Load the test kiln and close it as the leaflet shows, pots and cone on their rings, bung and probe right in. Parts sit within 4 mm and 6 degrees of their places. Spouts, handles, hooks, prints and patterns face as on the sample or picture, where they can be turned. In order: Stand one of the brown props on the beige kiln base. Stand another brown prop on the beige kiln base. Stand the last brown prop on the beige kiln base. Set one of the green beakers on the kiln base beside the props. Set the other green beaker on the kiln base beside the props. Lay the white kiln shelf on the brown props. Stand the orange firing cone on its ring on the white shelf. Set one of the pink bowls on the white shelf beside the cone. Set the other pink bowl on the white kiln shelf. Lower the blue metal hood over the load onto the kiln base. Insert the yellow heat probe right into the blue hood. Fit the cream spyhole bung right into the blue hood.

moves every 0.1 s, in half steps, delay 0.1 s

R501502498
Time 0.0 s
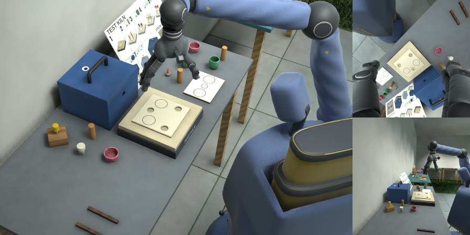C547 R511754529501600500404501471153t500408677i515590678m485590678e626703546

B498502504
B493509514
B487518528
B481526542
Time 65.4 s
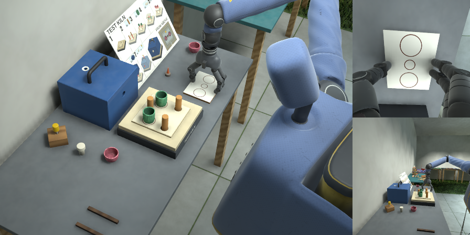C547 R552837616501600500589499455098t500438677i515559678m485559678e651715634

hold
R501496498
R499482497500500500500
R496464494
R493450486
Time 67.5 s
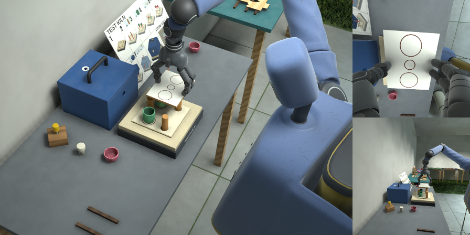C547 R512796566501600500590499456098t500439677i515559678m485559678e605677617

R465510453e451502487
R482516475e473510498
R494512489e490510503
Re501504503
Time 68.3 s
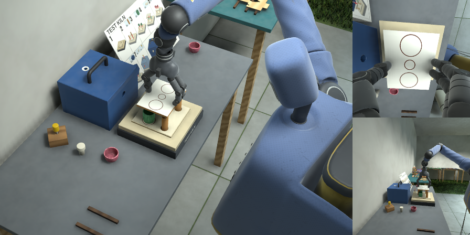C547 R506799557500600500590500457098t500438677i515559678m485559678e592677613

R503524497
R501520498t500531497
R502510496t500523499i500482500m500482500
Rt500508501i500496501m500496501
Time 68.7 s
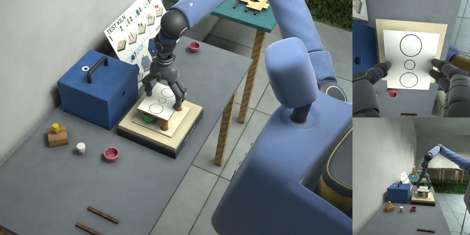C547 R506803557500600500590500457098t500438677i515559678m485559678e591680615

Rt500497500i500505500m500505500
R501502498t500495500i500506500m500506500
Rt500494500i500507500m500507500
Rt500495500i500506500m500506500
Rt500496499i500504500
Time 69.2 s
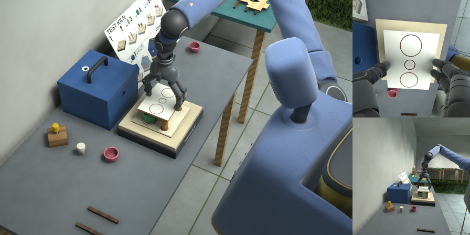C547 R506803557500600500590500457106t500435677i515563678m485563678e591680615

Ri500501500m500500499
Ri500499500m500499500
R499502497498500499500i500498500
Rm500499500
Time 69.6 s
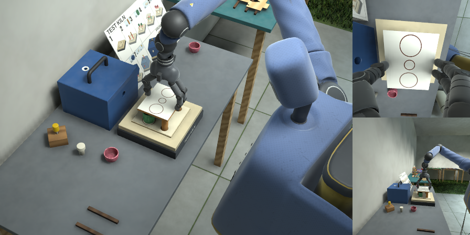C547 R506803557500600500590500457111t500432676i515566678m485565678e591680615

Rt500500501m500499500
R502498496t500501500
R499488497t500505501i500497501m500497501
R500478500t500502500i500499500m500499500
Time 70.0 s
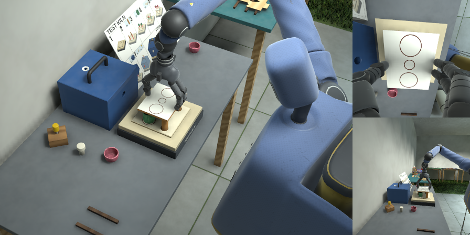C547 R506803557500600499590500457111t500432676i515565678m485565678e591681615

R501470513e523482496
R502470533t500502500i500497500m500497500e533482498
R504474560t500511500i500489500m500488500
R504478586i500489500m500488500
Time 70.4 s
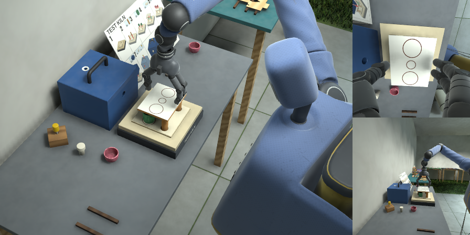C547 R506797561500600499590499457106t500435677i515563678m485563678e596677615

R504488601t500509500i500489500m500488500
R504500601502500501500t500505500i500488500m500488500e543510517
R505514599t500504500i500488500m500488500e534514516
R504526597t500505500i500488500m500488500e527522518
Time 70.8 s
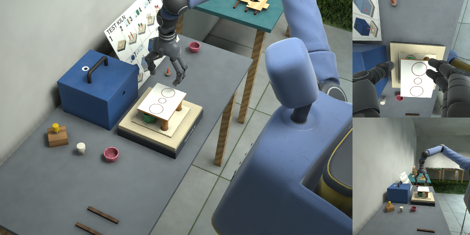C547 R507795582500600499590499457080t500446677i515550678m485548678e606679618

R505538595t500511500i500488500m500488500e520530519
R505542595t500512500i500488500m500488500e516532519
R505544595t500512500i500487500m500488500e512530518
R503544594t500512500i500493500m500495500
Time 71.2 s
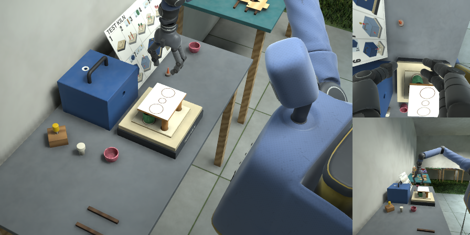C547 R508802603500600498590499457056t500456677i515535678m485534678e612685623

R505546593t500512500i500494500m500495500
R504546590t500505500i500498500m500499500
R502552579t500506498i500492498m500491498
R503558562504500500500t500504500i500498500m500498500e491530511
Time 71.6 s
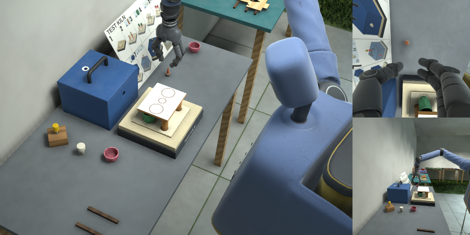C547 R509811624500600498590499457035t500470677i515526678m485527678e614692626

R503552536t500506499i500495499m500496499e491522507
R500538511t500513496i500491497m500492497
R500520500t500501500i500499500m500499500
R499506497i500504501m500503501
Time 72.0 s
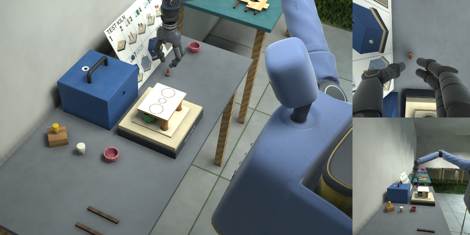C547 R510822634501600500590499457021t500477675i515520677m485521677e612697628

hold
hold
R500510496t500499501
R500520496e504530512
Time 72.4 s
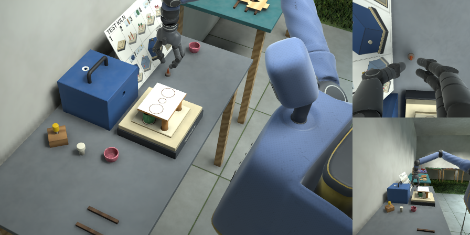C547 R509823634500600500590500457026t500475676i515523678m485523678e612698628

R499530497e505548519
R501534498t500504500i500496500m500497500
R499536497t500505500m500496500
R500534496t500505500i500495500
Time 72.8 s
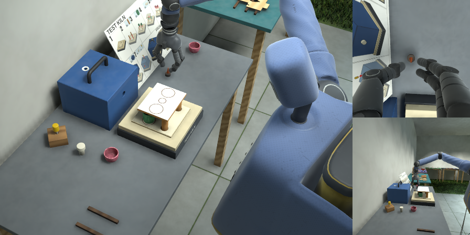C547 R509829634500600500590500457026t500475677i515523678m485523678e612705631

R500526496t500505500i500495500m500496500
R501518498t500505500i500496500m500496500
R501510498t500505500i500495500m500496500
R501504498t500505500i500495500m500496500
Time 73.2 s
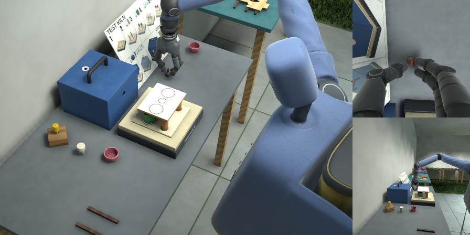C547 R509835633500600500590500457013t500482677i515517678m485518678e610708632

Rt500505500i500495500m500496500
Rt500505500i500495500m500496500
Rt500505500i500495500m500496500
Rt500500499i500500499m500496501
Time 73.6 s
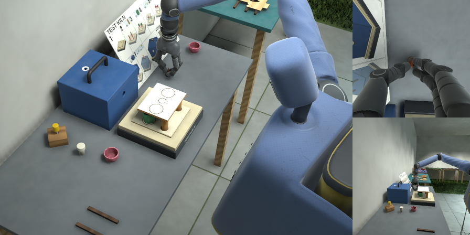C547 R509835633500600500590500457003t500488677i515512678m485513678e611709632

R501498498t500499499i500500499m500496500
R501490498m500495500
R499476497t500505499i500496499m500499499
R500460496t500507498i500495499m500499499
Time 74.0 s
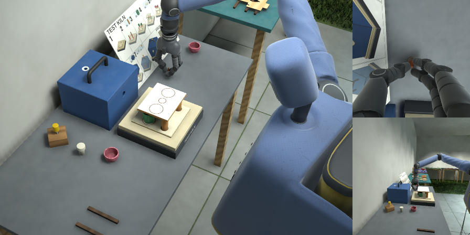C547 R509834634500600500590500457001t500487676i515512678m485509678e611708632

R501448492
R499440471t500504499e506466490
R497436445i500494498e503460486
R494438424500502500500t500503499e499464487
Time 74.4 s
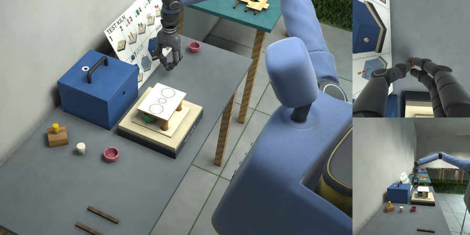C547 R509824631500600500590500457000t500490676i515512678m485508677e613703631

R494444413e495470487
R495448412e491468485
R495450412e487468484
R493446411e485468483
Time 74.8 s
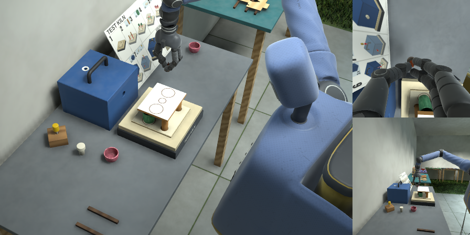C547 R508811614500600501590501456000t500490676i515512678m485508677e612695627

R496448410498502499500e483470482
R496448410e482448471
R494450409e479434461
R493456406e476446464
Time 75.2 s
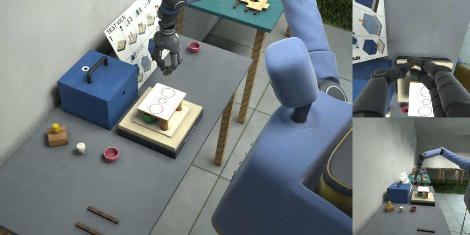C547 R507799595500600501589501455000t500490676i515512678m485508677e609685622

R494466403e472468473
R493482400498502499500e465480479
R493492400e460486482
R494498405e457490483
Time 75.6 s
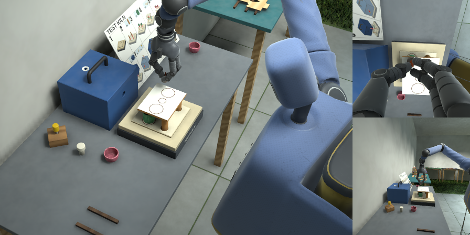C547 R506792574500600501589501455000t500490676i515512678m485508677e602676616

R494504413e459494483
R496514440
R498520467
R500514485
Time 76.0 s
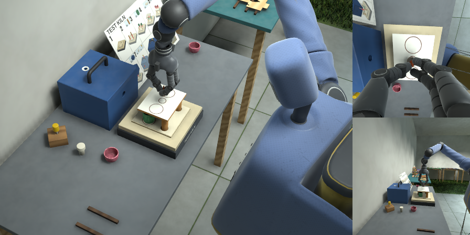C547 R504793557500600501589500454000t500490676i515512678m485508677e593674612

hold
hold
hold
R499504497494502500500
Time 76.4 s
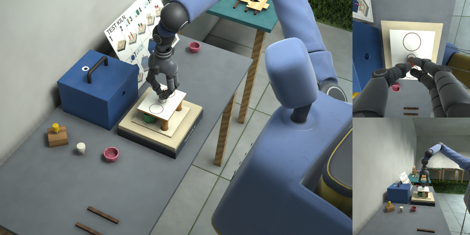C547 R504794555500600500589500454000t500490676i515512678m485508677e592675612

R498508499487500501500
R500512500484500502500
R498512499482500501500
R497512497482500501500
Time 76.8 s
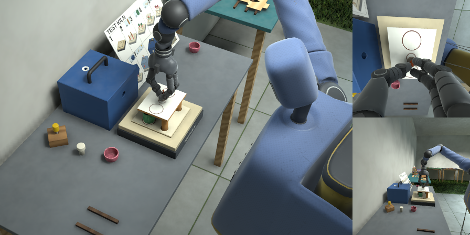C547 R504796555499600491589496454000t500490676i515512678m485508677e595680616

R498512499482500501500
R499514497488500502500
R499516497495500502500t500502499i500495498
R500512496t500501500i500498500
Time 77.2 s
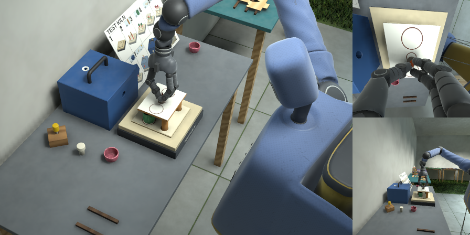C547 R503799555498598480589492455000t500490676i515512678m485508677e600687621

Rt500499500i500501500m500501500
Rt500498500i500503500m500503500
Rt500497500i500504500m500504500
Rt500496500i500505501m500505500
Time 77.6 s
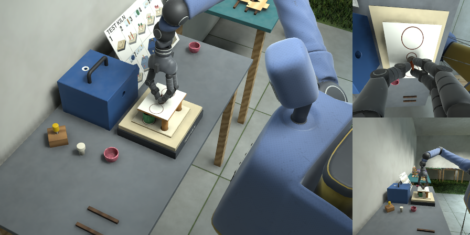C547 R503799555498598480589492455001t500488677i515513678m485509677e600688622

R501504498500500500500t500487500i500513501m500512501
Rt500489500i500514501
Rt500493500i500507500
Ri500500499m500504500
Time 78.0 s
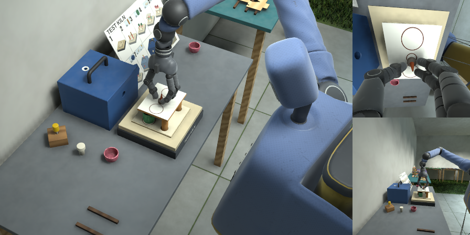C547 R504800555498598480589492455024t500477677i515525679m485520678e600688622

hold
Ri500498500
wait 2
R500500496503500499500
R500500494504500500500
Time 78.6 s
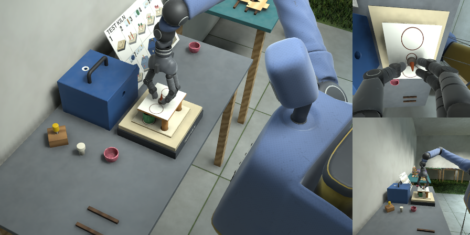C547 R504800555498598480589492455025t500476677i515523678m485523678e600688622

R500500494506500500500
R500500496507500499500
R500500496507500499500e488482487
R500500494507500499500
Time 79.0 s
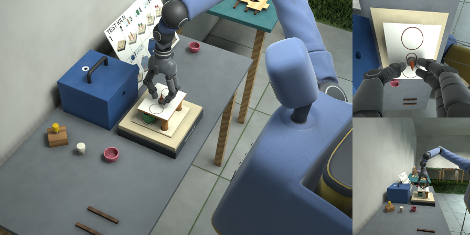C547 R503800555499599484589494455025t500476677i515523678m485523678e598686620

R502498494506500500500
R500500496506500500500
R500500496507500499500
R500500494507500499500
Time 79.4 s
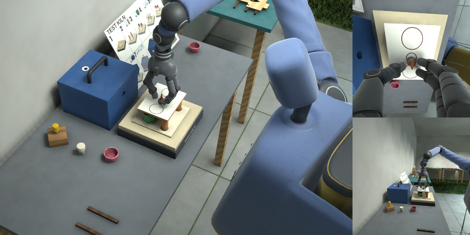C547 R504800554499599489589496454025t500476677i515523678m485523678e596683618

R500500494506500500500
R500500496506500500500
R500500496507500499500
R500500496507500499500
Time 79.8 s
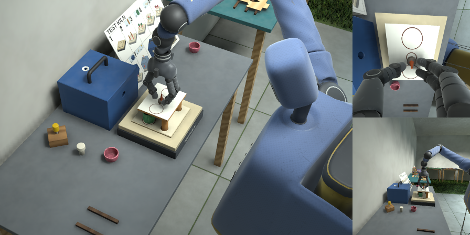C547 R503799554499600493589498454025t500476677i515523678m485523678e593681616

R500500494506500500500
R500500494506500500500
R500500494506500500500
R500500496504500500500
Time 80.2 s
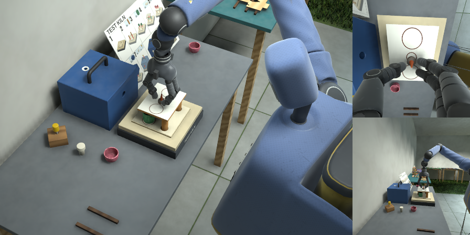C547 R503799554499600498589500454025t500476677i515523678m485523678e590679614

R502502496503500499500
hold
hold
R499500497t500505500i500495500m500496500
hold
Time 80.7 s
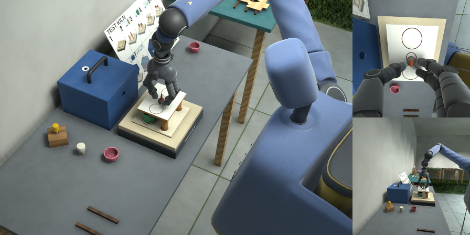C547 R504799553500600500589500454025t500476677i515523678m485523678e589678612

Rt500505500i500494500m500496500
Rt500505500i500494500m500496500
Rt500505500i500494500m500496500
Rt500505500i500494500m500496500
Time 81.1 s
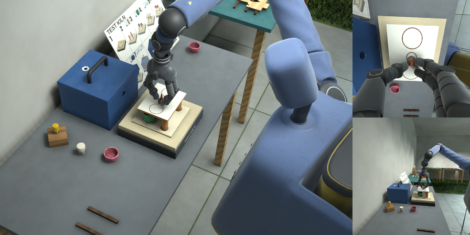C547 R503799553500600500589500454013t500482677i515517678m485518678e589678612

Rt500505500i500494500m500495500
Rt500505500i500494500m500495500
Rt500500499i500499499m500495500
Rt500500499m500495500
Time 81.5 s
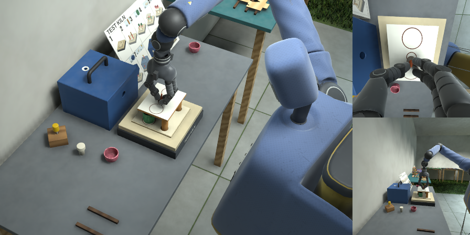C547 R503799553500600500589500454002t500487677i515511679m485513678e589678612

Rm500495500
Rt500504499i500496499m500500499
Rt500506499i500494499m500500499
hold
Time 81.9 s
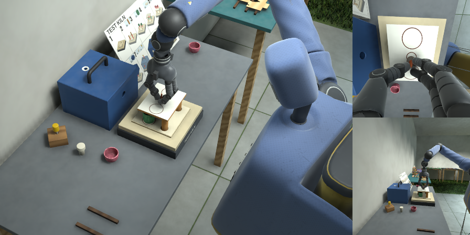C547 R503799553500600500589500454000t500487676i515511678m485508678e589678612

hold
Rt500504498i500494498
hold
hold
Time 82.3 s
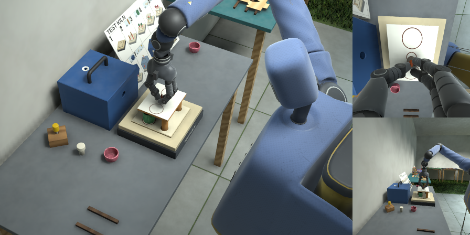C547 R503799553500600500589500454000t500489677i515511679m485508677e589678612

hold
hold
hold
R501500498
R501498498
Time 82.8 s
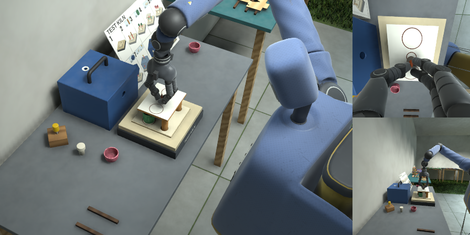C547 R503799553500600500589500454000t500489676i515511679m485508677e589678612

R502492496
R502488496
hold
R499498497
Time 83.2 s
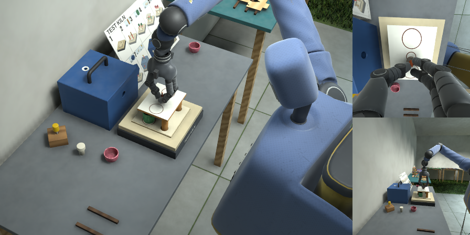C547 R504797553500600500589500454000t500489676i515511679m485508677e589677612

hold
hold
R500500500502500496500
R501502503501500492500
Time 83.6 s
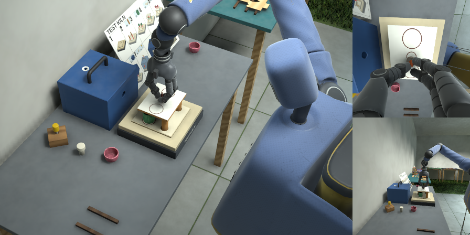C547 R503797554500600500589500454000t500489676i515511679m485508677e589677612

R500504504500500489500
R500504506502500490500
R500508504502500494500
R502512501t500502499i500495498
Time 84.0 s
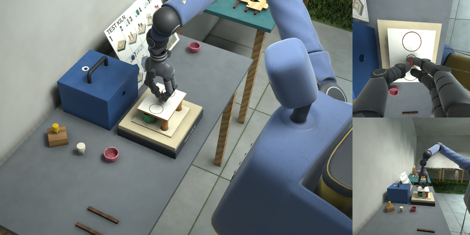C547 R504798555507600500589494454000t500489676i515511679m485508677e586676610

Rt500501500i500498500
R501504498t500499500i500501500m500501500
Rt500498500i500502500m500503500
Rt500497499i500504499m500504500
